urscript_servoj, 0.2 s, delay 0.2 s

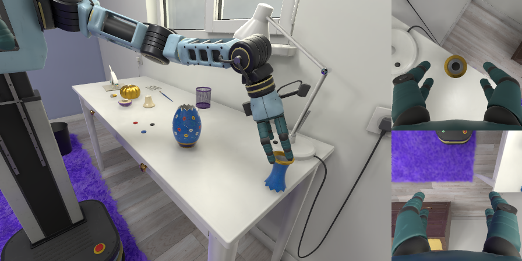R joints 113 -12 -101 30 -65 102 132, 554 28 366, 0 0 -100, 0 100 0, 112, tips 19 -66 131, 19 66 131, -19 66 131, -19 -66 131. L joints 57 48 -44 54 -133 71 -59, 635 519 129, 37 23 -90, 54 -84 0, 94, tips 18 55 131, 19 -55 131, -19 -55 131, -19 56 131. Torso joints 685. Camera 817 103 371, -68 57 -46, 64 77 2
servoj([1.9713, -0.2084, -1.7710, 0.5167, -1.1322, 1.7733, 2.3012]) # right
rq_move(0) # right
set_thumb([0.019, -0.066, 0.131]) # right
set_index([0.019, 0.066, 0.131]) # right
set_middle([-0.019, 0.066, 0.131]) # right
set_ring([-0.019, -0.066, 0.131]) # right
servoj([0.9993, 0.8292, -0.7651, 0.9462, -2.3151, 1.2341, -1.0241]) # left
rq_move(40) # left
set_thumb([0.018, 0.055, 0.131]) # left
set_index([0.019, -0.055, 0.131]) # left
set_middle([-0.019, -0.055, 0.131]) # left
set_ring([-0.019, 0.056, 0.131]) # left
set_torso([0.685])

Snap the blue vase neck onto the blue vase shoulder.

servoj([1.9705, -0.2103, -1.7713, 0.5134, -1.1325, 1.7740, 2.2997]) # right
servoj([0.9807, 0.8219, -0.7696, 0.9310, -2.3179, 1.2018, -1.0221]) # left
rq_move(79) # left
set_thumb([0.018, 0.042, 0.132]) # left
set_index([0.019, -0.043, 0.131]) # left
set_middle([-0.019, -0.044, 0.131]) # left
set_ring([-0.019, 0.045, 0.131]) # left
